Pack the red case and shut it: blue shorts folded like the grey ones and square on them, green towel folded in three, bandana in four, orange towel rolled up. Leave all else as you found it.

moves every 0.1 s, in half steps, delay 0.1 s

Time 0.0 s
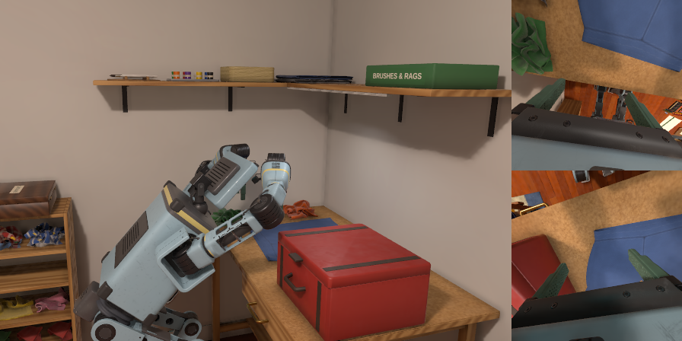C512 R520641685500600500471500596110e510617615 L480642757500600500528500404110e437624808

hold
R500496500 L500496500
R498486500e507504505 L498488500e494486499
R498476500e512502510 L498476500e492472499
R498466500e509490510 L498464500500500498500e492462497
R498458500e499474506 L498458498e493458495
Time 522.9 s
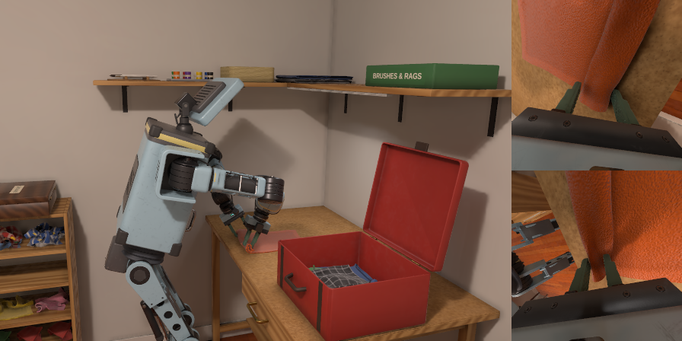C512 R491689714462592489588540526026e514607650 L485688760544589513415546475056e440604818

L500506500495500519500
L500506500495500519496
L498508500494500521500
L500506500495500519497
L500506500495500519500
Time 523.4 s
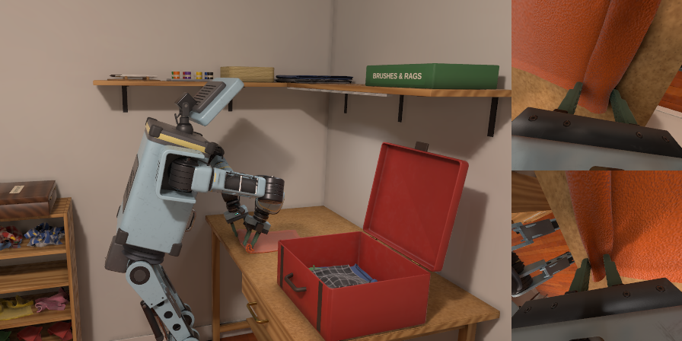C512 R491689714462592489588540526026e514607650 L485690760526596508408527473049e443601817

L500506500495500519496
L502504500496500510500
L504502501500500500496
L502500502501500496500
L502500500501500494497
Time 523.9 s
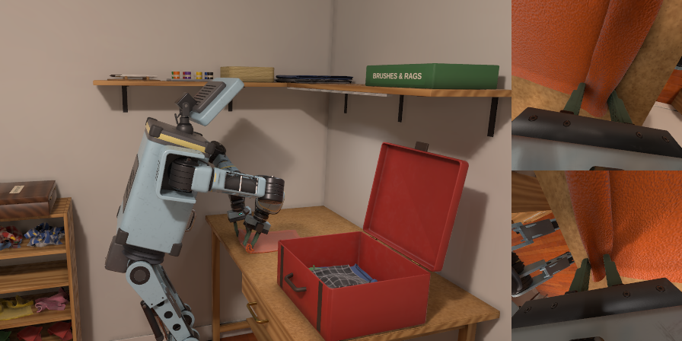C512 R491689714462592489588540526026e514607650 L485691760517598505406518473041e444600816

hold
hold
hold
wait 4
L502498500499500506497
L502498500498500512496
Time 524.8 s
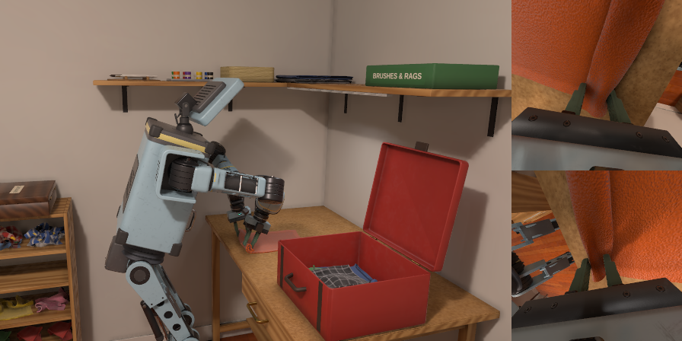C512 R491689714462592489588540526026e514607650 L485691760519598505406519473038e445600816

L502498500498500514500
L502498500496500511497
L502498500496500511500e511488494
L502498500496500513497
L502498500496500513500
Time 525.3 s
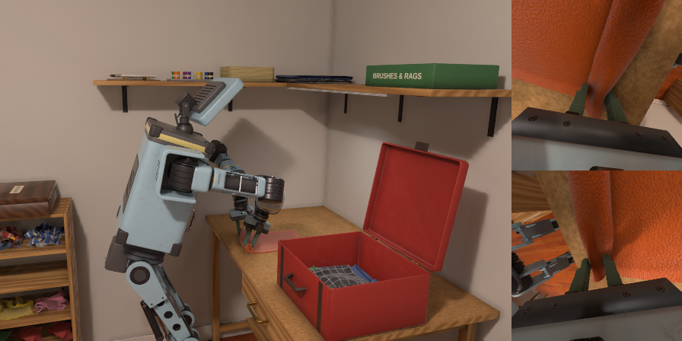C512 R491689714462592489588540526026e514606650 L486690760507600502404507472029e447597815

L502498500496500513500
L502498500495500515500
L502498500495500519497
L502500500494500521496
L502500500494500521500
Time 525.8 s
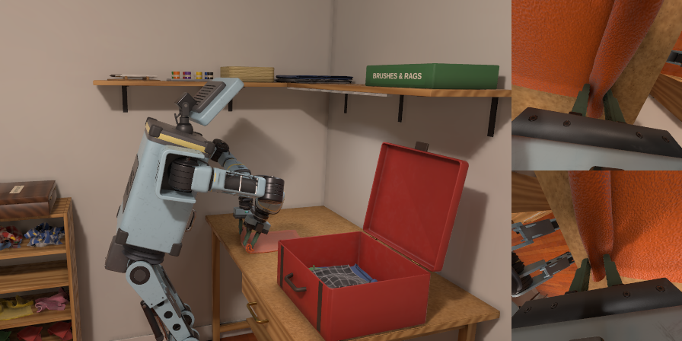C512 R491689714462592489588540526026e514607650 L486690760491600497404491472025e450597813

L502498500494500521500
L500498500494500521500
L500498500494500521500
L502498500495500519497
L502498500495500519508
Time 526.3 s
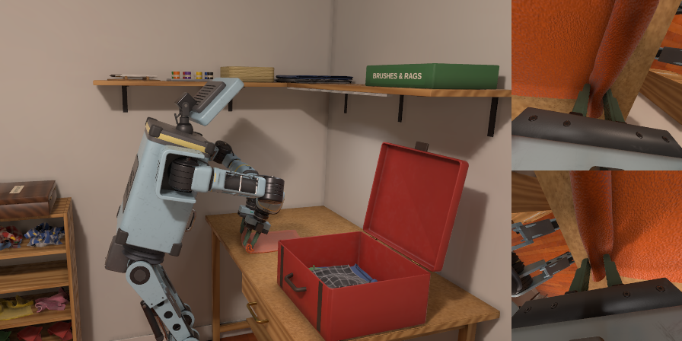C512 R491689714462592489588540526026e514607650 L487689760471595492408470473022e454599809

L500498500495500519500
L500498500496500513500
Le507496495
hold
hold
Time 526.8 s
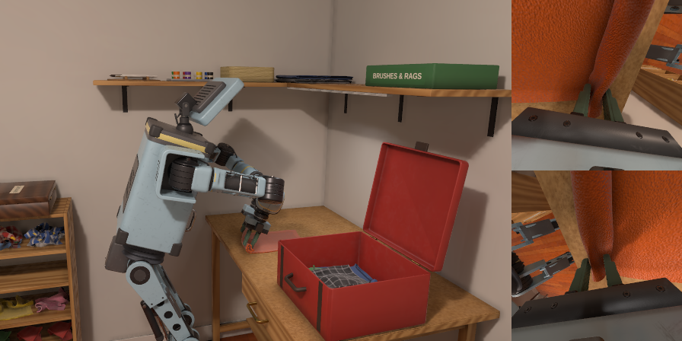C512 R491689714462592489588540526026e514607650 L487689760460591488413458475023e457600807

hold
hold
R500502500501500494497 L502502502503500492497
R500504500504500489500 L502504502505500485500
R502504500504500487497 L500504500505500481500
R502504500504500487500 L500504500505500481497
